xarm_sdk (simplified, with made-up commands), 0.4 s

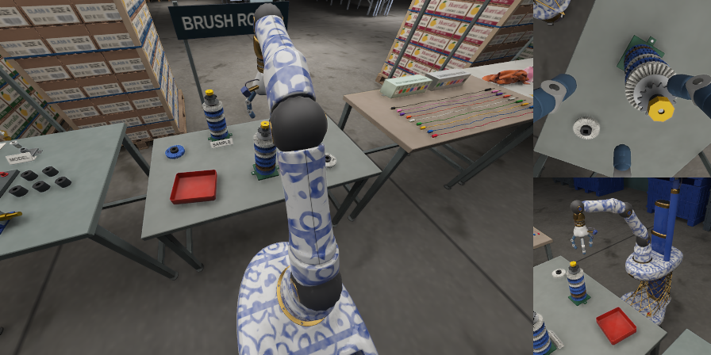R 561 -38 375, 0 1 -100, 100 1 0, 88, tips 0 -52 147, 45 26 147, -45 26 147. Base. Head -17 50. Camera 14 128 722, 61 -18 -77, -29 -96 0
arm.set_servo_cartesian([561.2, -38.2, 375.2, 180.0, -0.3, 90.3])
arm.set_gripper_position(523)
arm.move_thumb(0.0, -52.2, 147.0)
arm.move_index(44.6, 25.9, 146.9)
arm.move_middle(-44.5, 25.9, 146.9)
base.move(0.0, 0.0, 0.0)
head.move(-16.8, 50.1)

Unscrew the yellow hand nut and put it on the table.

arm.set_servo_cartesian([560.8, -37.8, 375.5, 179.9, -0.3, 90.3])
arm.set_gripper_position(527)
arm.move_thumb(0.0, -52.0, 147.0)
arm.move_index(45.5, 26.6, 147.0)
arm.move_middle(-45.5, 26.6, 147.0)
base.move(52.0, -3.5, 0.6)
head.move(-16.7, 50.0)
